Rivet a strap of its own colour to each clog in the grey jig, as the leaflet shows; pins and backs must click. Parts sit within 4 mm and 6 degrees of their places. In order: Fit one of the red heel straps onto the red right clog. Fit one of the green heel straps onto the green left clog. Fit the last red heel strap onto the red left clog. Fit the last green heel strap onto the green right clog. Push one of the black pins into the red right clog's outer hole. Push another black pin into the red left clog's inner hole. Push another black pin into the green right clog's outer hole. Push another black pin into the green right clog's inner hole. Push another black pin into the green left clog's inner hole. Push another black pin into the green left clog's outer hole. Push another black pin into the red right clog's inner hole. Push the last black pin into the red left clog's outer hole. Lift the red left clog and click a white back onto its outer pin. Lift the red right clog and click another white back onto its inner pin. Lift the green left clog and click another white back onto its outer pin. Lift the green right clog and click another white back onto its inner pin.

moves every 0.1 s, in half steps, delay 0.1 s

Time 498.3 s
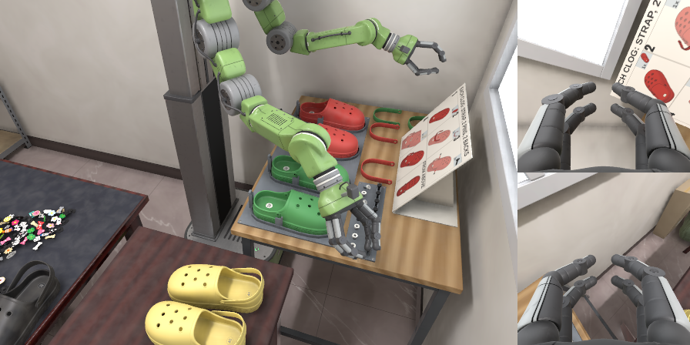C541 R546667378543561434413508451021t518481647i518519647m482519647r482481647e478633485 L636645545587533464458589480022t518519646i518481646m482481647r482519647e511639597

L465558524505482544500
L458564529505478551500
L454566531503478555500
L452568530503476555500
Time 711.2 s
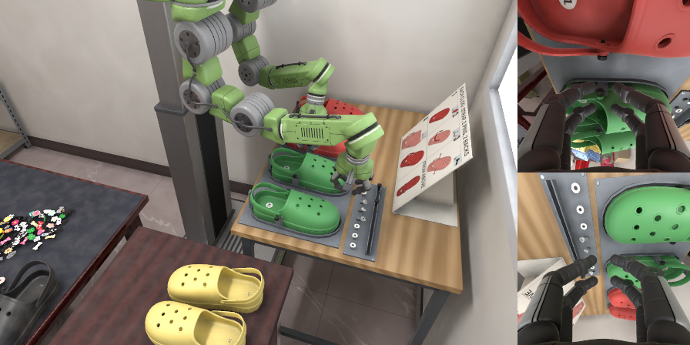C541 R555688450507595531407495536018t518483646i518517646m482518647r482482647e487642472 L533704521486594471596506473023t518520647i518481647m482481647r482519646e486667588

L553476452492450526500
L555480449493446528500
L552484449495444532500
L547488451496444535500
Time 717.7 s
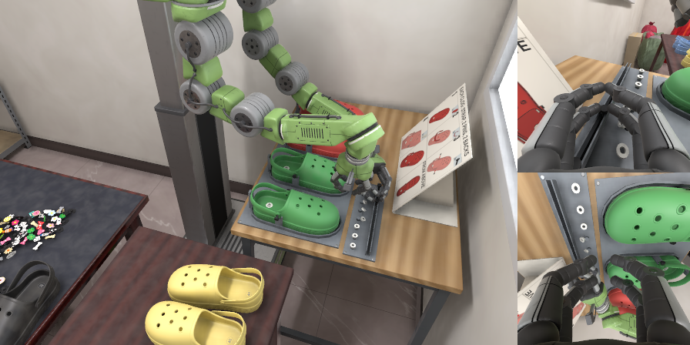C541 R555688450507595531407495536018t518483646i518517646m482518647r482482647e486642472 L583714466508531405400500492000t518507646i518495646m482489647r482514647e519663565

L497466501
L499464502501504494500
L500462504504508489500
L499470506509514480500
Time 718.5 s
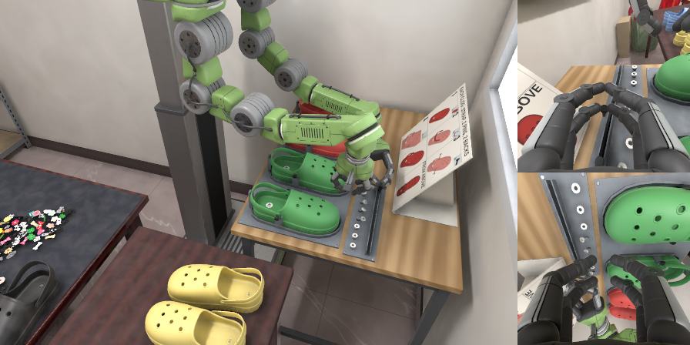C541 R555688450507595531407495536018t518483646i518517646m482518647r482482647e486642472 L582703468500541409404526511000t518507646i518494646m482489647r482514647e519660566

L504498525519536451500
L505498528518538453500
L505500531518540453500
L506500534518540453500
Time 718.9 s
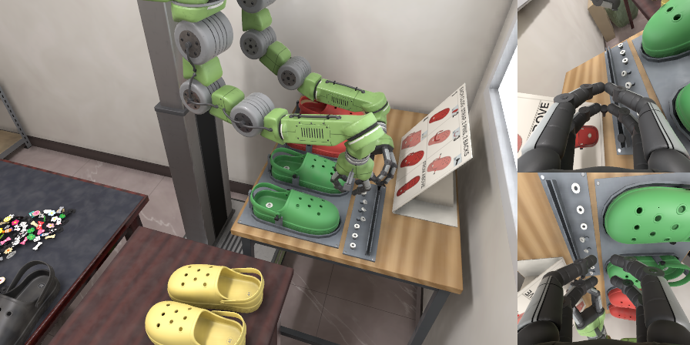C541 R555688450507595531407495536018t518483646i518517646m482518647r482482647e486642472 L583704473494554416426554540000t518507646i518494646m482489647r482514647e521659566

L507500536515542453500
L507502541514544455500
L507502543514544455500
L510502547513544457500
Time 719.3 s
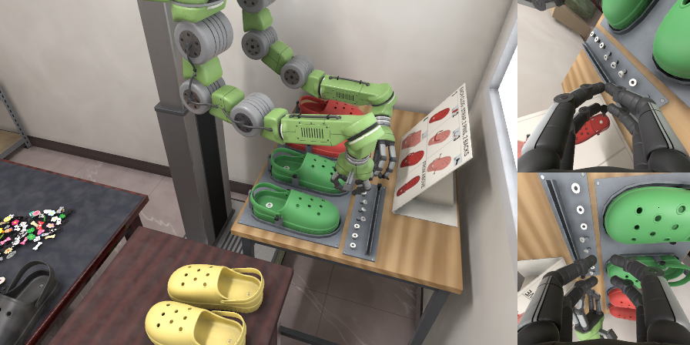C541 R555688450507595531407495536018t518483646i518517646m482518647r482482647e486642472 L585705482490566426465567565000t518507646i518494646m482489647r482514647e524657566

L510502550512546459500
L508502553512548459500
L508500558512548459500
L507502560511550460500
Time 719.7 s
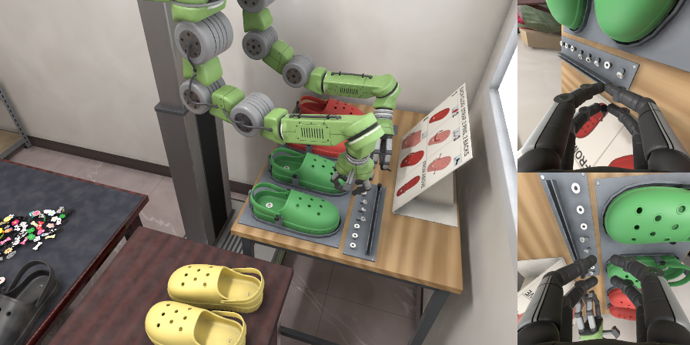C541 R555688450507595531407495536018t518483646i518517646m482518647r482482647e486642472 L587705493489576436511565575000t518507646i518494646m482489647r482514647e525657567

L508500562510550462500
L508500567509552464500t500498499
L506498570510552467500
L504498574510554467500
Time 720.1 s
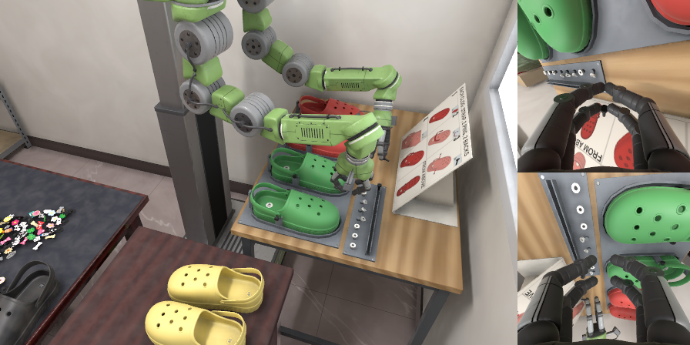C541 R555688450507595531407495536018t518483646i518517646m482518647r482482647e486642472 L589706507489584446555550567000t518507646i518494646m482489647r482514647e525658570

L503496575509556468500
L499494578508556470500
L497492581509556473500
L495490585508558474500
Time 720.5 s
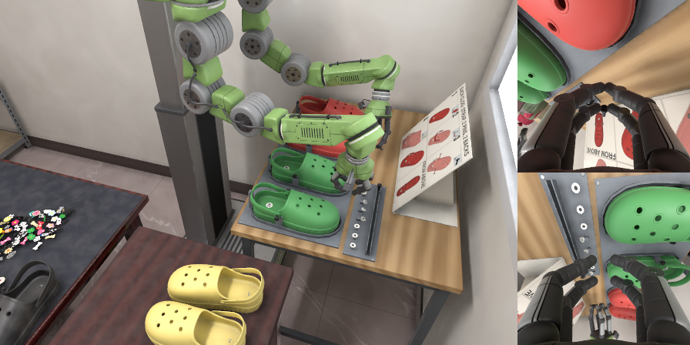C541 R555688450507595531407495536018t518483646i518517646m482518647r482482647e486642472 L589705524489589456587530540000t518507646i518495646m482489647r482514647e523659574

L493486588507560476500
L489484591506560478500
L486482591507558481500
L484480583506552482500
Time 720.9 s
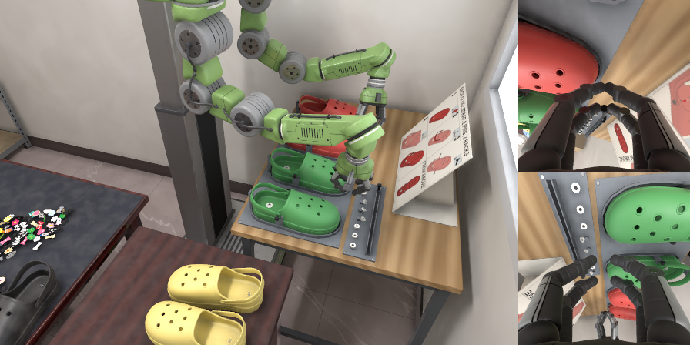C541 R555688450507595531407495536018t518483646i518517646m482518647r482482647e486642472 L588703543488593466599512499000t518507646i518494646m482489647r482514647e521659578

L484482572504546486500
L486486552502534492500
L492490534502522497500
L495496516e501486503
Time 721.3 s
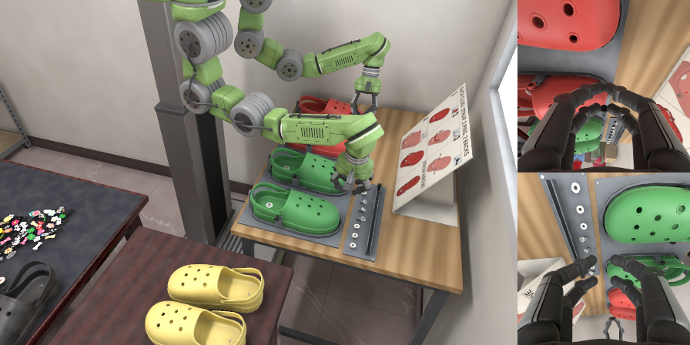C541 R555688450507595531407495536018t518483646i518517646m482518647r482482647e486642472 L585699557488595471595503470000t518507646i518494646m482489647r482514647e518658582

L498498503
hold
hold
hold
hold
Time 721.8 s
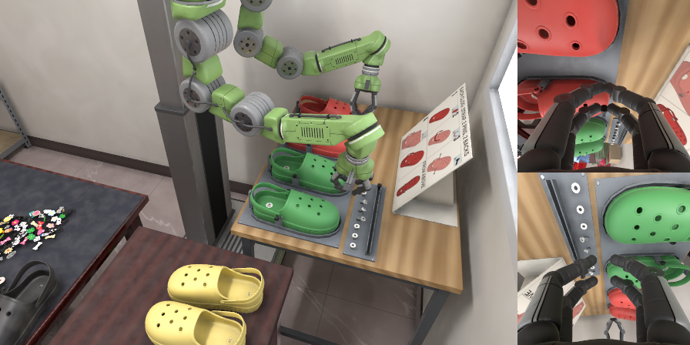C541 R555688450507595531407495536018t518483646i518517646m482518647r482482647e486641472 L585699558487595472595503468000t518507646i518495646m482489647r482514647e518657582

hold
L497500501
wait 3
B496500500
B486500500
B470500500
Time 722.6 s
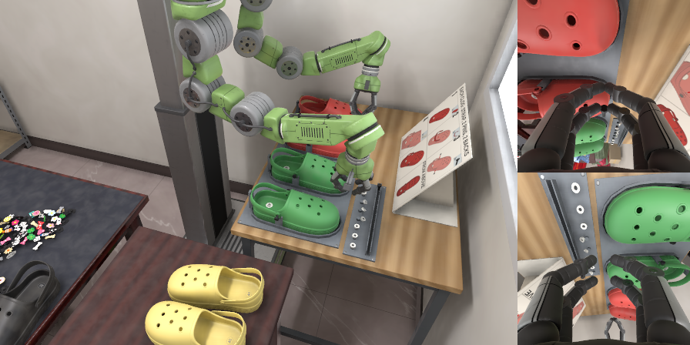C541 R554688450506595531407494536018t518483646i518517646m482518647r482482647e486641473 L585699558487595472595504468000t518507646i518495646m482489647r482514647e517657582

B456500499
B447500499
L489492503 B443499499
B444499500
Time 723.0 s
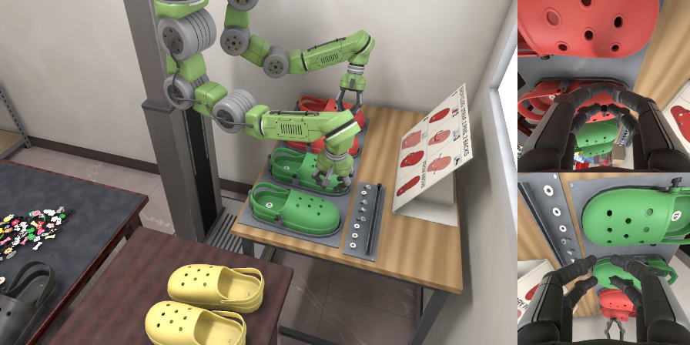C541 R539688456507595531407495537018t518483646i518517646m482518647r482482647e469641479 L569699563487595472595504468000t518507646i518495646m482489647r482514647e501657588

B451500500
B462500500
B477500499
hold
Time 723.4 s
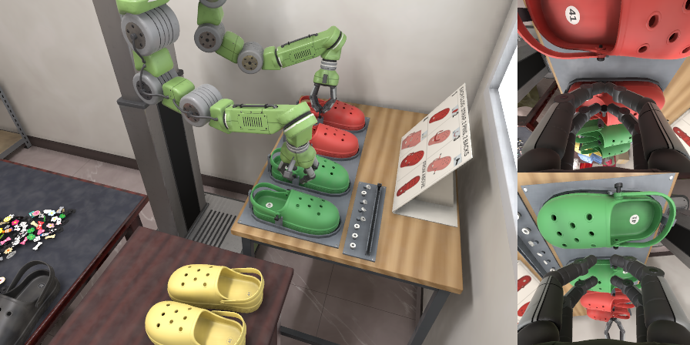C541 R517688463507595531407495537018t518483646i518517646m482518647r482482647e450641485 L548699571487595472595503468000t518507646i518495646m482489647r482514647e482657595

hold
hold
hold
hold
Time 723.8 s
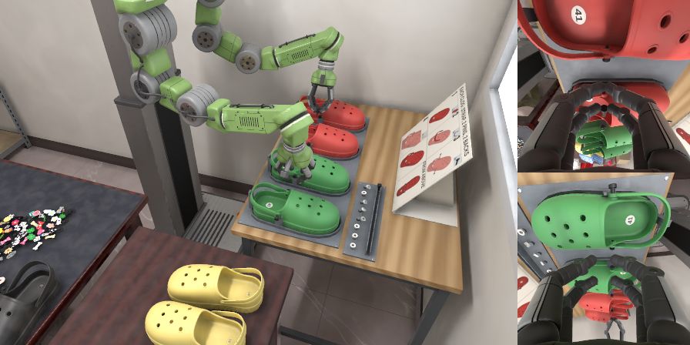C541 R517689463507595531407494537018t518483646i518517646m482518647r482482647e448641486 L548700571487595472595504468000t518507646i518495646m482489647r482514647e480657595

hold
L494496503
hold
hold
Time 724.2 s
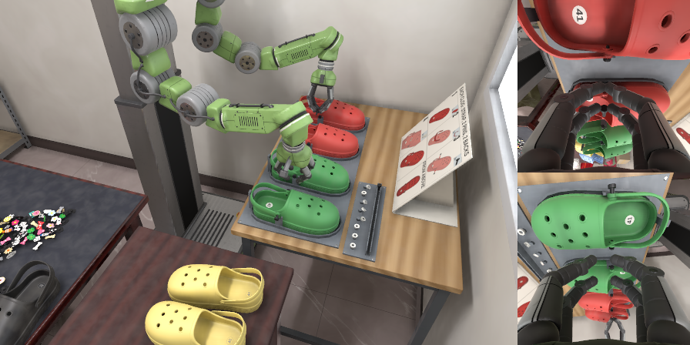C541 R516688464507595531407495537018t518483646i518517646m482518647r482482647e448641486 L546699571487595472595503468000t518507646i518495646m482489647r482514647e480657595

hold
L499510502
L498518503
L501520503
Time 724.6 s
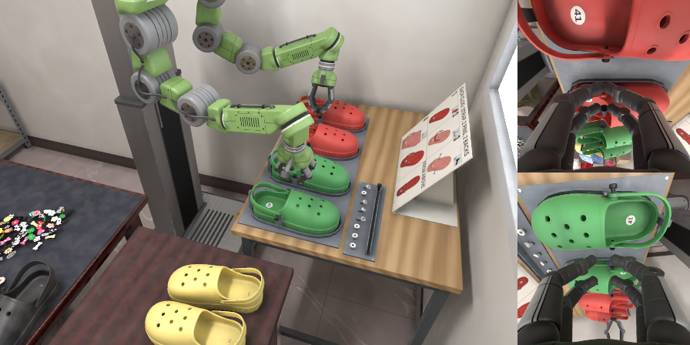C541 R517688463507595531407494537018t518483646i518517646m482518647r482482647e448641486 L547700571487595472595504468000t518507646i518495646m482489647r482514647e480657595

L501516503
L502510501
hold
hold
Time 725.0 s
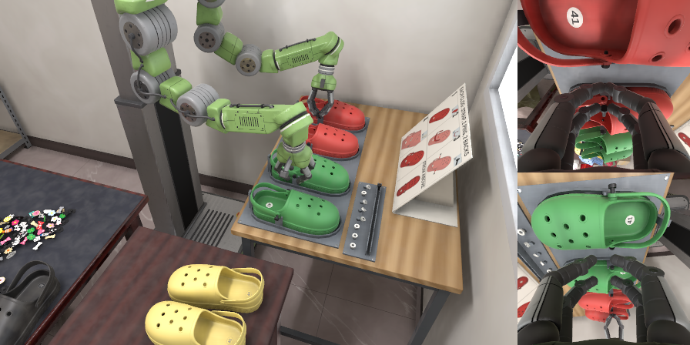C541 R516688463507595531407495537018t518483646i518517646m482518647r482482647e448641486 L548704571487595472595504468000t518507646i518495646m482489647r482514647e480659595

hold
L495510501
L494524503
L494534503
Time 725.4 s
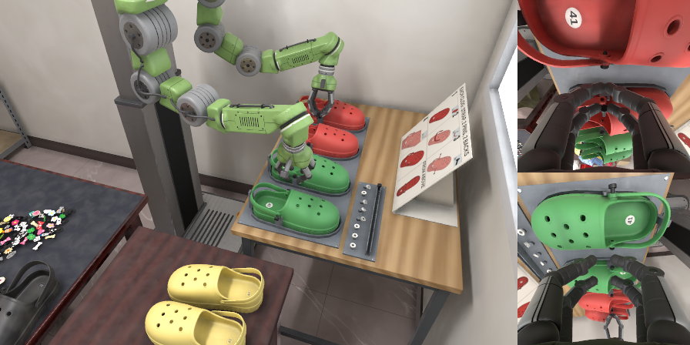C541 R516688463507595531407495537018t518483646i518517646m482518647r482482647e448641486 L547705571487595472595503468000t518507646i518495646m482489647r482514647e480660595

L496534502
L496530502
L496522502
L497514501
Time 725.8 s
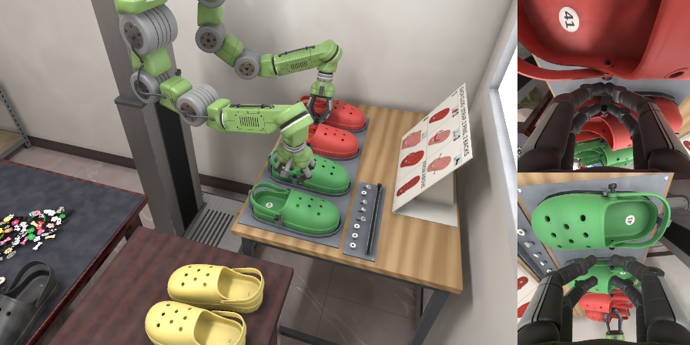C541 R516688463507595531407495537018t518483646i518517646m482518647r482482647e448641486 L547712572487595472595504468000t518507646i518495646m482489647r482514647e479663596

L497506501
hold
hold
hold
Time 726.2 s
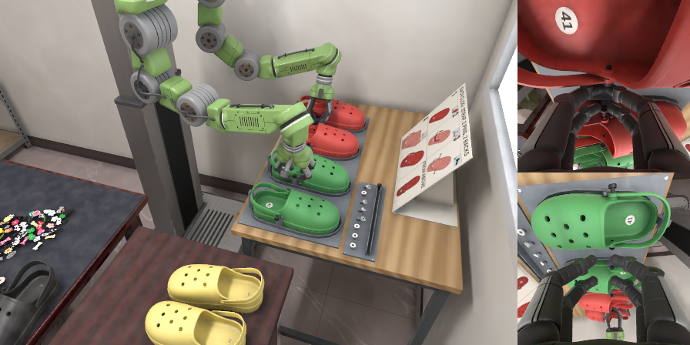C541 R516688463507595531407495537018t518483646i518517646m482518647r482482647e448641486 L547714572487595472595503468000t518507646i518495646m482489647r482514647e478664596

L498500499
L498500496
L497498494i500503499
L498498492
L496498491
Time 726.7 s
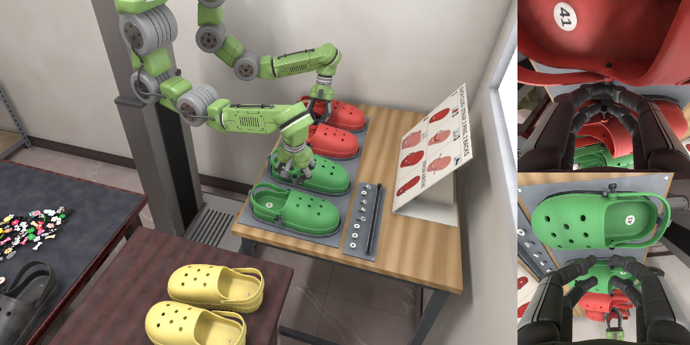C541 R516688463507595531407495537018t518483646i518517646m482518647r482482647e448641486 L546714571487595472595503468000t518507646i518494646m482489647r482514647e478664596

L496500491
L496500491
L498498492
L497498494
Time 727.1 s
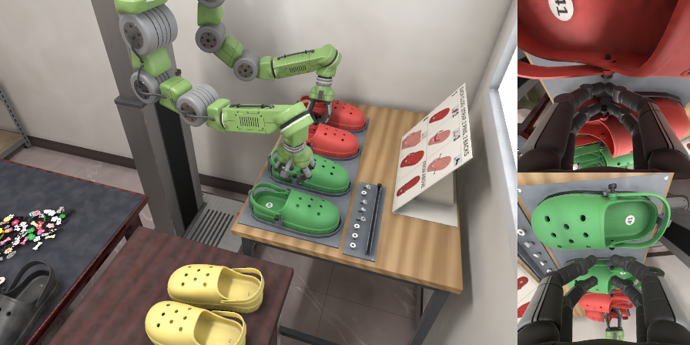C541 R516688463507595531407495537018t518483646i518517646m482518647r482482647e448641486 L546714569487595472595504468000t518507646i518494646m482489647r482514647e478664595

L495498493
L495500493
hold
L497498498i500504498
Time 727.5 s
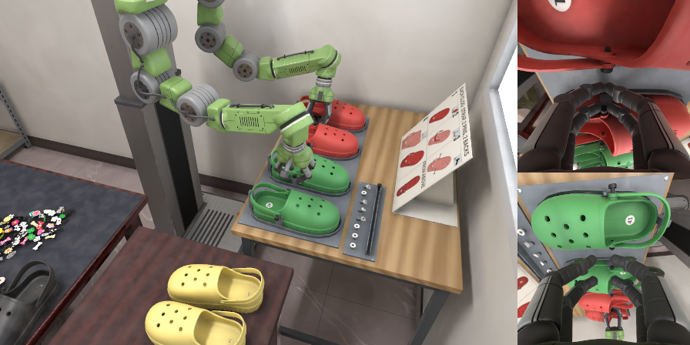C541 R516688463507595531407495537018t518483646i518517646m482518647r482482647e448641486 L545714567487595472595504468000t518507646i518494646m482489647r482513647e478664595

hold
hold
L499500502
hold
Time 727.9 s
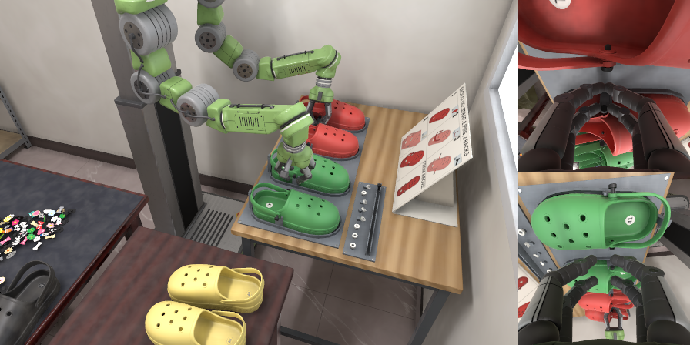C541 R516688463507595531407495537018t518483646i518517646m482518647r482482647e448641486 L545714567487595472595503468000t518507646i518495646m482489647r482513647e478664595

Lt500499499i500502499m500506498r500495498
Lt500503500i500497500m500501499r500498499
Lt500508500i500490500m500496499r500502499
Lt500509501i500489501m500494500r500504500
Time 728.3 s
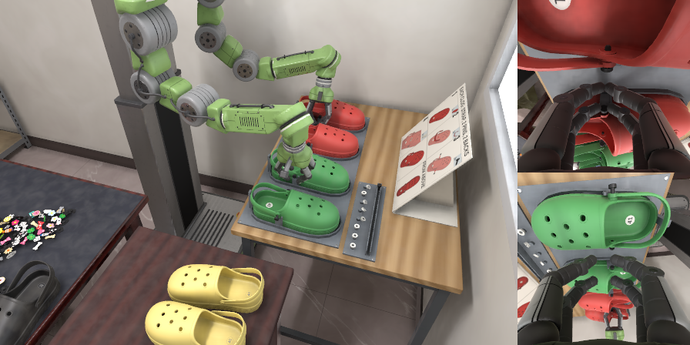C541 R516688463507595531407495537018t518483646i518517646m482518647r482482647e448641486 L545714567487595472595503468000t518509646i518493646m482488647r482514647e478664595

Lm500494500r500504500
Lm500496500
Lr500501500
hold
